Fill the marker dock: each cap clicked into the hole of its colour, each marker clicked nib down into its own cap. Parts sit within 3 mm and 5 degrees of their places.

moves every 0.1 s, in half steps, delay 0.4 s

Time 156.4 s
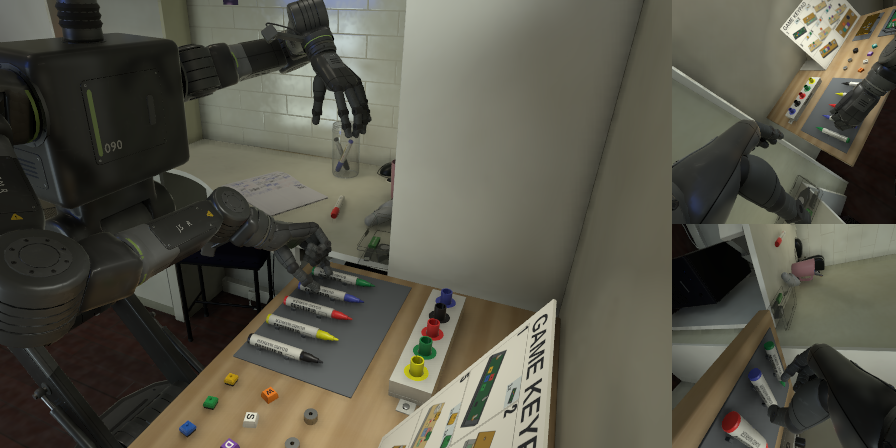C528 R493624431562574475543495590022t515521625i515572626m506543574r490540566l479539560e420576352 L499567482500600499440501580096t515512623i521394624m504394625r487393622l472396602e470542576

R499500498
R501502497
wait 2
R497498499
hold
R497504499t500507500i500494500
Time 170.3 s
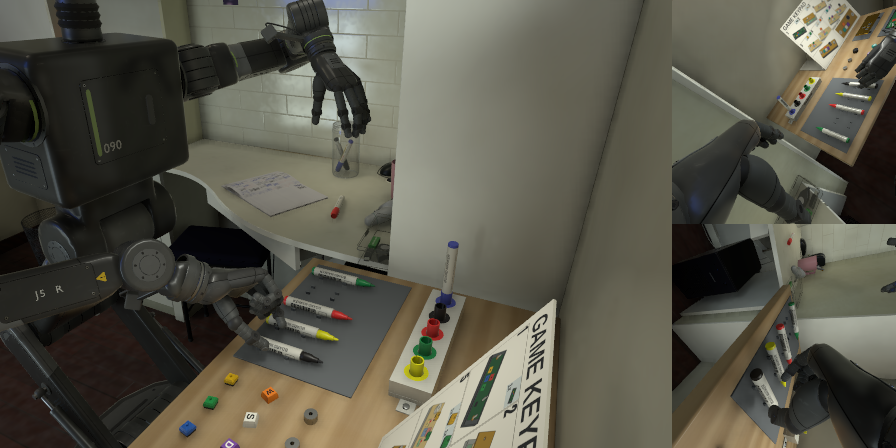C528 R475624393562574475542496591022t514521624i515573625m506543574r490540566l478539560e376577335 L498567482500600499440501580096t515512623i521394624m504394625r487393622l472396602e470542576

R500522500t500505500i500495500
R500532500
R498530501t500505500i500495500
R499518498t500505500i500495500
R499508498t500505500i500495500
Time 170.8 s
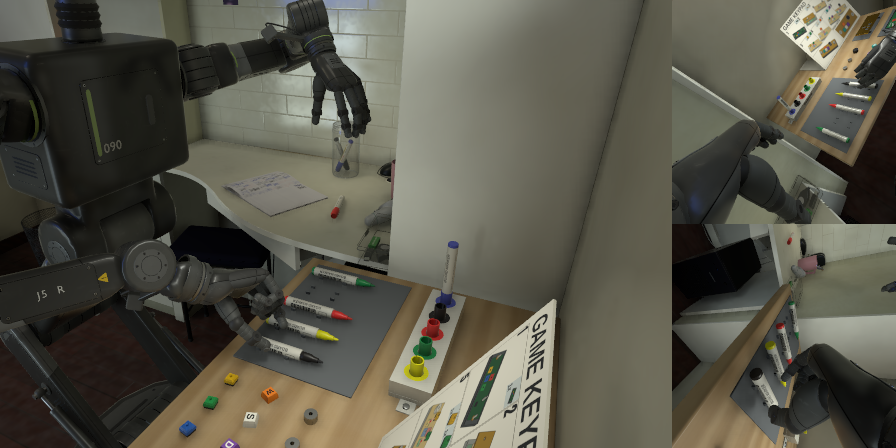C528 R475624393562574475542496591022t514521624i515573625m506543574r490540566l478539560e377578335 L498567482500600499440501580096t515512623i521394624m504394625r487393622l472396602e470542576

Rt502505500i501495500
Rt502505500i501495500
Rt502506500i500495500
Rt502507500i500495500
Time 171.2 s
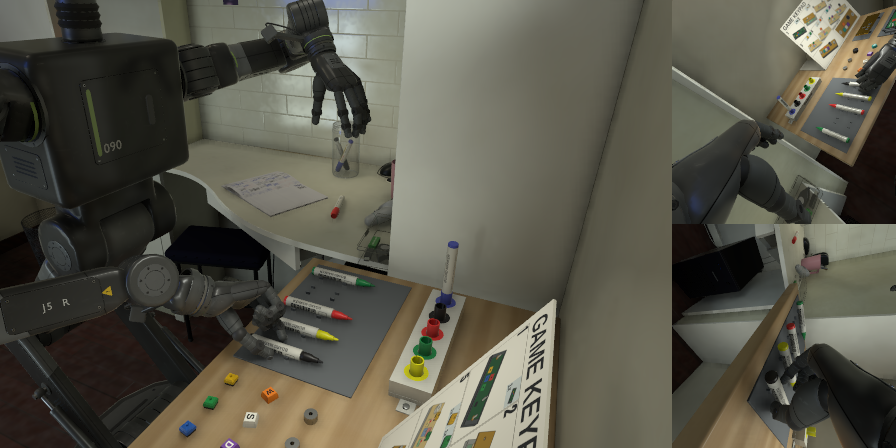C528 R475630393562574475542496591013t513527625i515567625m506543574r490540566l478539560e376581336 L498567482500600499440501580096t515512623i521394624m504394625r487393622l472396602e470542576

Rt502507500i500494500
Rt503504499i501497499
R501500497t503510497i501491497m500500499r500500499l501500499
R501498497503502501500t504516494i503485494m500500497r500500497l501500497
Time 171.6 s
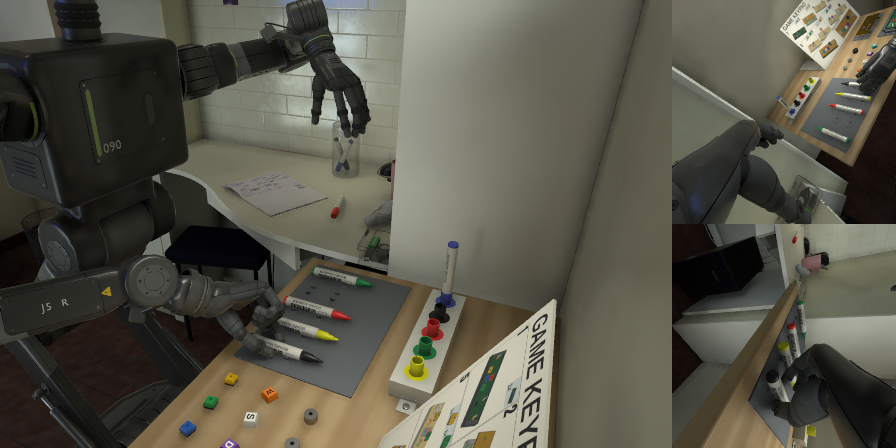C528 R475630393562574475542496591008t513530625i516562626m506543574r490540566l478539560e376581336 L498567482500600499440501580096t515512623i521394624m504394625r487393622l472396602e470542576

R504490498508504503500t504520493i503482493
R508482499516510506500t503514496i502488496m500500497r500500497
R517472499526516508500t502509498i501492498m500500497r500500497l501501497
R526466499537524510500m500500497
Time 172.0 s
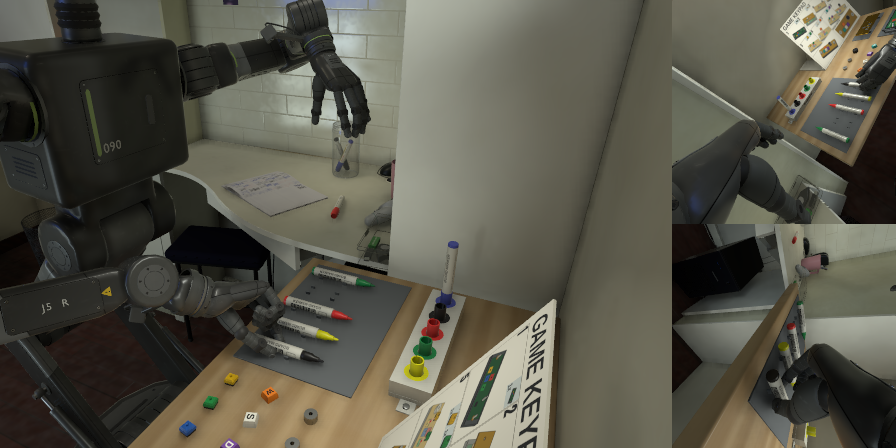C528 R475630393562574475542495591005t513532625i516560626m506543574r490540566l478539560e376581336 L498567482500600499440501580096t515512623i521394624m504394625r487393622l472396602e470542576

R538458502546530510500m500500497r500500497e519502503
R554452502554536513500i501491497m500500497r500501497l500500498
R568446504558538516500
R579444504560538517500m500500497l500500498
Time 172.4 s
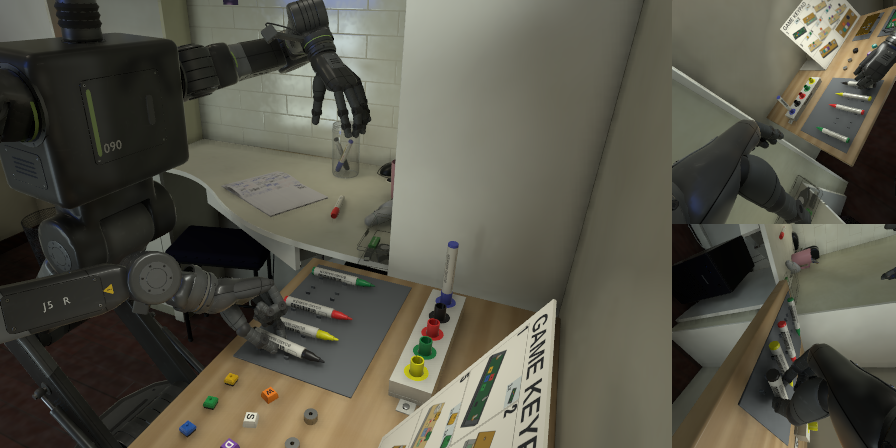C528 R477627393558578478548488587004t514533625i516560626m506544571r490540562l479539556e377580336 L498567482500600499440501580096t515512623i521394624m504394625r487393622l472396602e470542576

R588442504559538515500
R592440504558538516500t501509497m500500497r500501499l500501499
R595442505557538514500m500501498
R595442507557538514500t501511497i502490497m500501498l500501499
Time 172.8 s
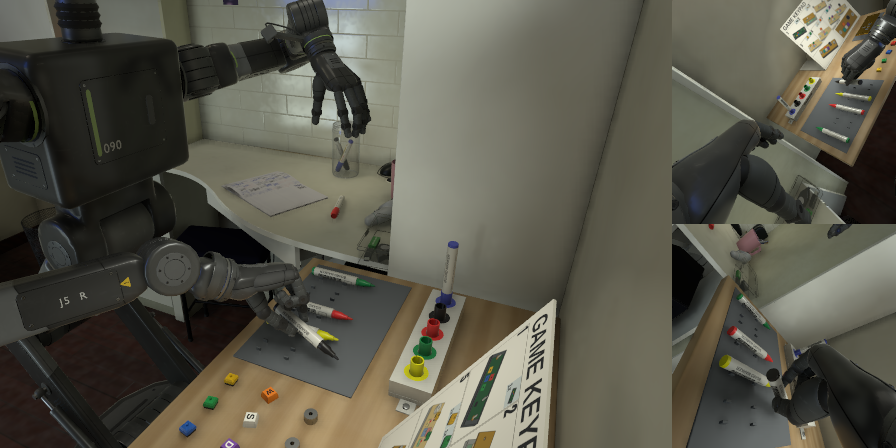C528 R486619395548588496568466565004t514533625i516560626m506544567r490540559l479540553e383581337 L498567482500600499440501580096t515512623i521394624m504394625r487393622l472396602e470542576

R597448506557538514500t502513496i502488496r499501499l500501499
R595452507557538514500t502515496i502487496
R591460507558540516500t502516495i502485494
R582468507559540515500t503518495i503483494r500501499
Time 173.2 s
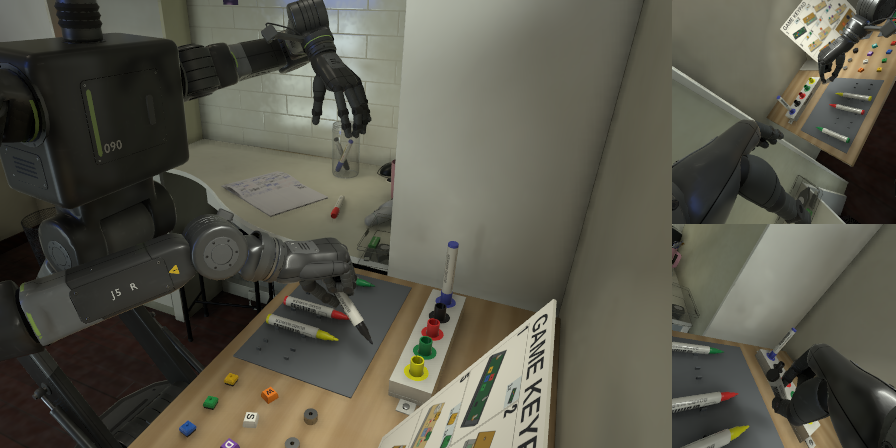C528 R504607397539589521585456529004t513532625i516560626m506544564r490541557l478541552e396585343 L499567482500600499440501580096t515512623i521394624m504394625r487393622l472396602e470542576

R572478505559540515500t503518494i503482493
R560490501558540516500
R547500501552538514500
R533508500545532513500
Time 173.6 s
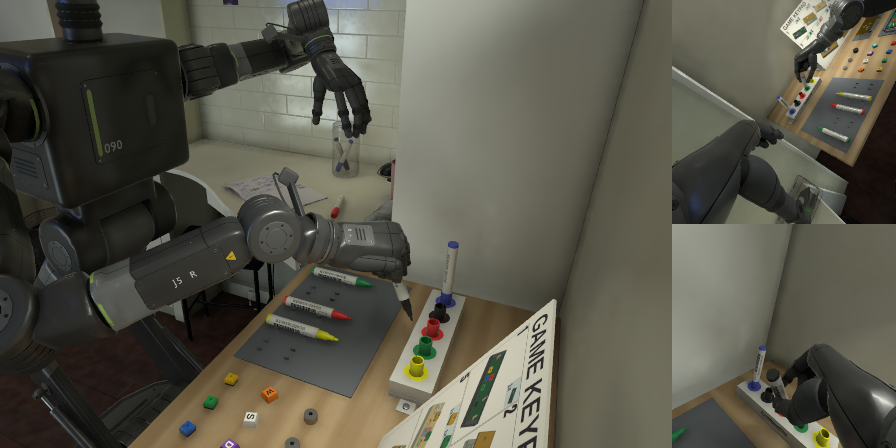C528 R524598400539580546592462488004t513533624i516560626m506545563r490542557l478542551e411589354 L499567482500600499440501580096t515512623i521394624m504394625r487393622l472396602e470542576

R520510500533524509500
R511510500525518506500t502513496i502488496m500500499
R504510498514512502500t502508498i501492498
R499506498507506501500
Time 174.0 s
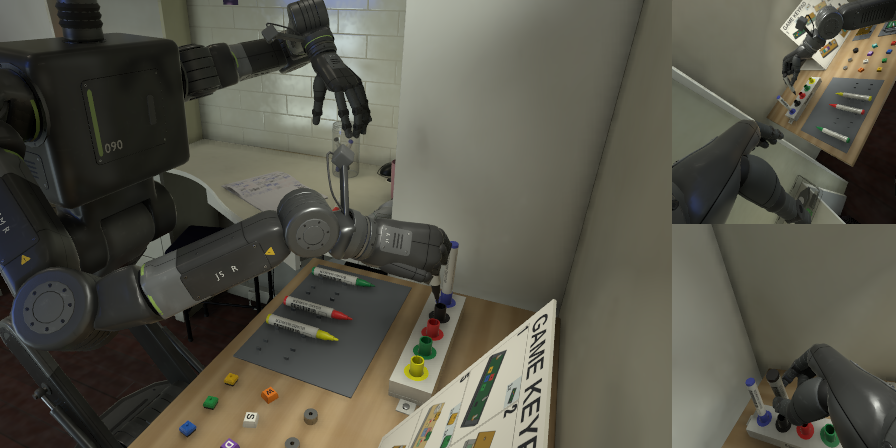C528 R537594401545562564587485453004t513533624i516559625m506545563r490543556l478542551e420593366 L499567482500600499440500580096t515512623i521394624m504394625r487393622l472396602e470542576

Rm500500501
R498498501i502491497
hold
hold
